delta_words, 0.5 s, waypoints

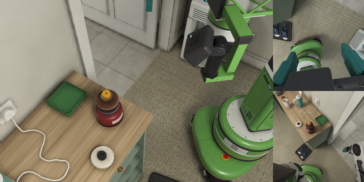R 57 803 1068, 0 100 0, -1 0 100, 94. Base. Camera 1080, 0 82 57, 100 0 0

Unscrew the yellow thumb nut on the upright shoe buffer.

R left 68 up 12 near 174 cw 27 close 44 B500500500
